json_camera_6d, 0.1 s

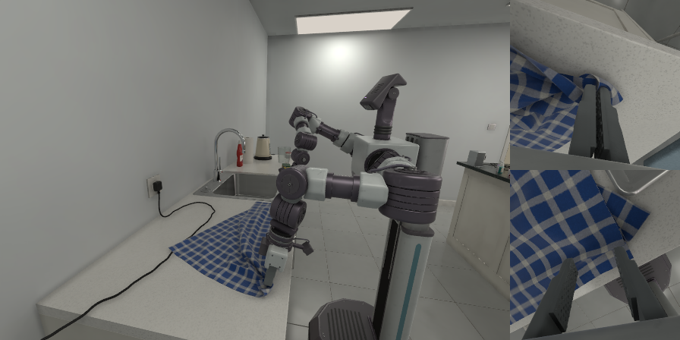R 157 149 1120, -23 92 31, 52 -15 84, 46. L 34 311 619, -21 94 27, -16 24 -96, 3. Camera 1387, 1 -97 -26
{"right": {"position": [0.157, 0.149, 1.120], "rotation": [-0.824, -0.353, 0.443, 0.518, -0.151, 0.842], "gripper": 0.046}, "left": {"position": [0.034, 0.311, 0.619], "rotation": [0.964, 0.246, -0.097, -0.156, 0.235, -0.959], "gripper": 0.003}}

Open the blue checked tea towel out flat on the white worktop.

{"right": {"position": [0.158, 0.150, 1.116], "rotation": [-0.931, -0.311, 0.192, 0.271, -0.234, 0.934], "gripper": 0.046}, "left": {"position": [0.033, 0.311, 0.619], "rotation": [0.965, 0.246, -0.097, -0.156, 0.235, -0.959], "gripper": 0.005}}
